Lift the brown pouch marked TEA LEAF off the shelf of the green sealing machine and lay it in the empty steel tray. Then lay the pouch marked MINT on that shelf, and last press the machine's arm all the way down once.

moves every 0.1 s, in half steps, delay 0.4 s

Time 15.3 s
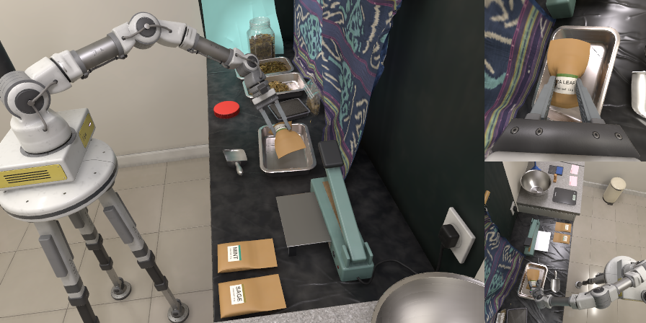C539 R518681504541580457409536481039e421587512

R501504502500500500534
hold
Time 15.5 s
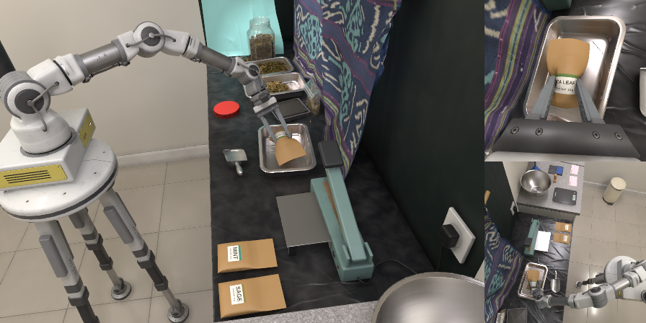C539 R518688504540580456408536481039e422593511

hold
hold
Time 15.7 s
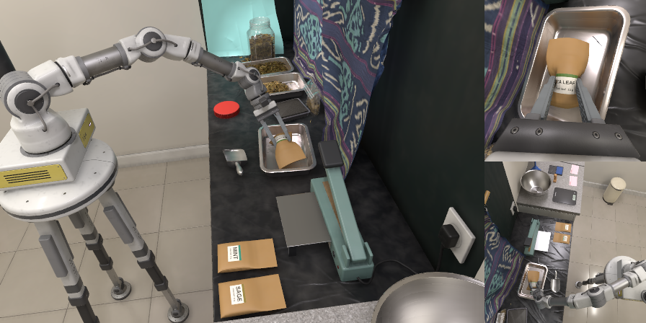C539 R518692505540581457409536481046e422596511

hold
R500498500
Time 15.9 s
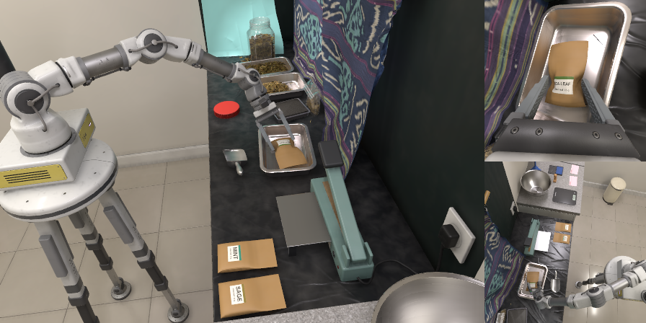C539 R518692505540580456409536481075e422597511

hold
hold
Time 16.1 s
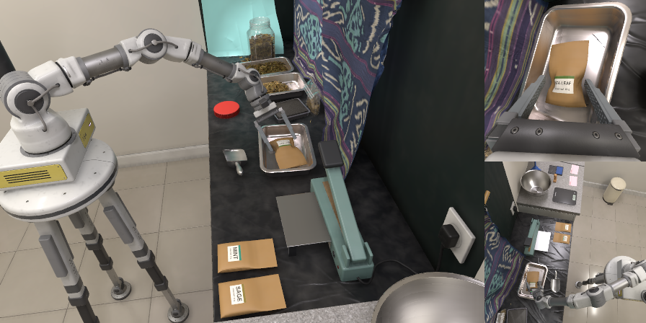C539 R518692505540580457409536481080e423597511

hold
R498486501
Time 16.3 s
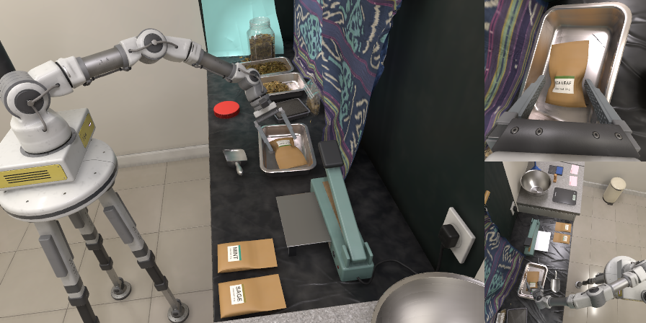C539 R518692505540581457409536481080e422597511

R497468503
R494442507
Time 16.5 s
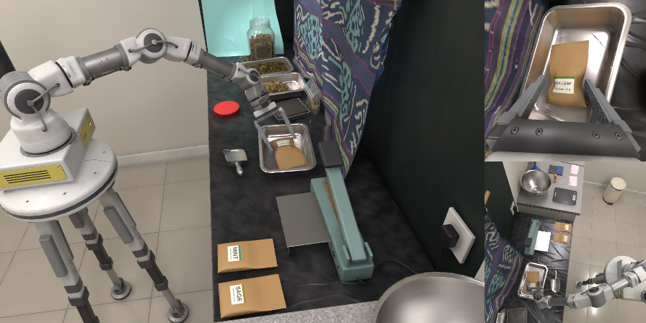C539 R518692505540581457409536481080e422597511

R491424504500498500500
R483418486498490501500
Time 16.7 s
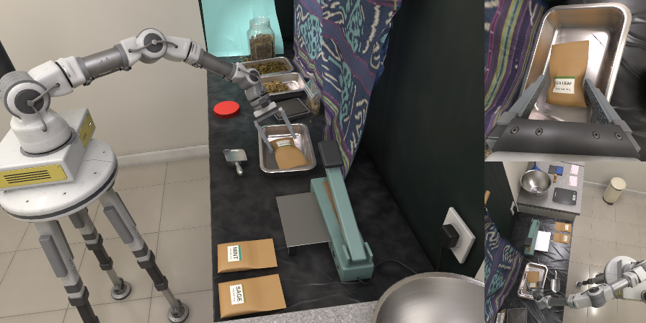C539 R518691505540581456408536481080e422596511

R475430459497482503500
R470462428494474507500
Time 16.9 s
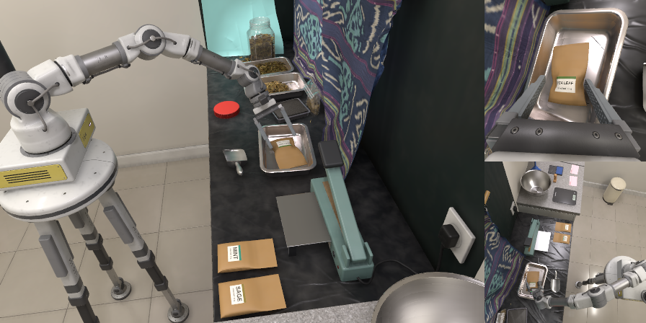C539 R518688505541580457409536481080e422594512

R468490407493466510500
R463508396493464510500
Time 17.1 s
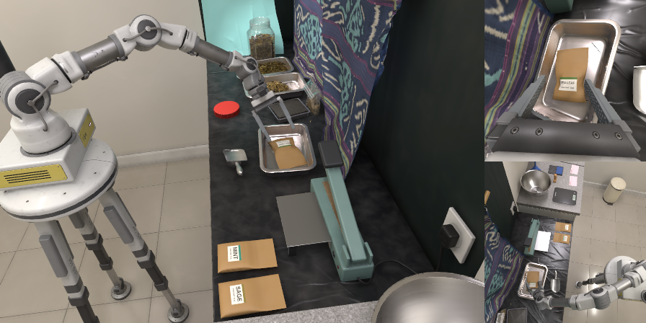C539 R516677505542580458409536479080e419582513

R462510394493462510500
R461510397493462510500
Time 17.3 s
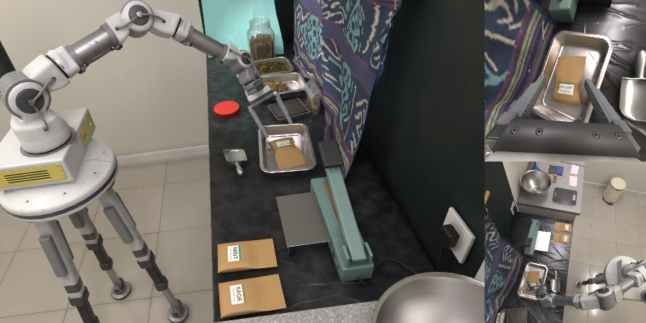C539 R514673500543581459410535473080e418577513

R463510396493462510500
R463508396493462510500
